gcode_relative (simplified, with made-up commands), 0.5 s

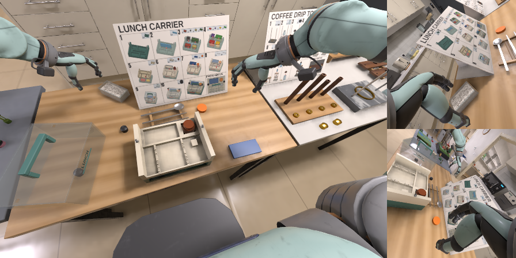R 450 -283 212, 0 0 -100, 67 74 0, 49, tips 12 8 104, 18 70 105, 3 70 105. L 653 190 147, -1 -1 -100, -72 69 0, 66, tips 13 0 105, 18 -79 105, 4 -79 105. Base. Camera 179 -23 510, 47 -19 -86, -28 -96 6

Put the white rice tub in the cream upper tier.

T1 G91 G1 X0.4 Y-0.1 Z-0.2 A0.0 B0.0 C0.0 S49.8
T2 G91 G1 X63.7 Y-25.9 Z-43.2 A0.3 B-0.2 C1.3 S66.2
